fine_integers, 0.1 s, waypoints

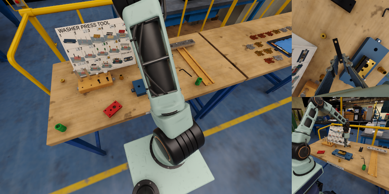R 549 -90 83, 1 -1 -100, -68 -74 0, 16. Base. Camera -15 112 624, 50 -18 -85, -34 -94 0
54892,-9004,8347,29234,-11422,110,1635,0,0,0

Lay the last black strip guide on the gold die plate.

54973,-8906,8423,29232,-11419,124,859,-15,9,-1
